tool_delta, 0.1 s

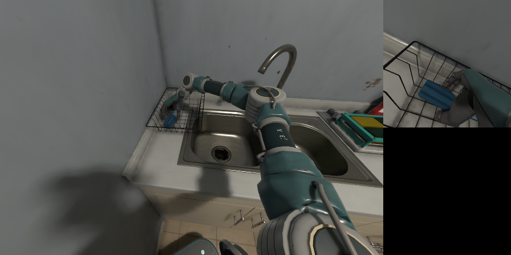R -110 447 540, -3 99 -16, -97 1 24, 54, tips 15 12 124, 23 81 125, 6 81 125, -10 40 67, -21 39 60. Base. Head -25 44. Camera 1347, 0 70 72, 100 0 0

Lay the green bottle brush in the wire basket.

R503501479500500500499t500500501i500500500m500500500r500500500l500500500 B500500500
